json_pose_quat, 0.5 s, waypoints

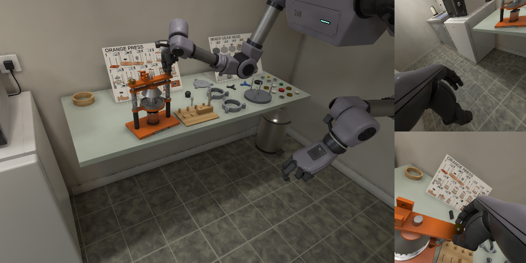R 447 -387 1046, 1 1 -100, 3 -100 -1, 21, tips 13 26 124, 22 63 125, 5 62 125, -12 42 56, -28 40 51. L 200 256 947, -14 -15 -98, -99 10 12, 59, tips 15 -9 124, 24 -84 125, 5 -84 126, -11 -40 66, -27 -37 60. Base. Camera 713 649 1479, -31 -75 -58, -94 35 6
{"right": {"position": [0.447, -0.387, 1.046], "rotation": [0.003, -1.000, -0.014, -0.003], "gripper": 0.021, "thumb": [0.013, 0.026, 0.124], "index": [0.022, 0.063, 0.125], "middle": [0.005, 0.062, 0.125], "ring": [-0.012, 0.042, 0.056], "little": [-0.028, 0.040, 0.051]}, "left": {"position": [0.200, 0.256, 0.947], "rotation": [0.103, 0.671, -0.735, 0.010], "gripper": 0.059, "thumb": [0.015, -0.009, 0.124], "index": [0.024, -0.084, 0.125], "middle": [0.005, -0.084, 0.126], "ring": [-0.011, -0.040, 0.066], "little": [-0.027, -0.037, 0.060]}, "base": [0.000, 0.000, 0.000]}

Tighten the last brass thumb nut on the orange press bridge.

{"right": {"position": [0.449, -0.387, 1.046], "rotation": [0.000, -0.999, 0.039, 0.000], "gripper": 0.006, "thumb": [0.016, 0.035, 0.122], "index": [0.022, 0.059, 0.124], "middle": [0.005, 0.059, 0.124], "ring": [-0.012, 0.043, 0.056], "little": [-0.027, 0.040, 0.051]}, "left": {"rotation": [0.103, 0.670, -0.735, 0.011], "thumb": [0.015, -0.010, 0.124], "ring": [-0.012, -0.041, 0.065], "little": [-0.027, -0.037, 0.059]}}
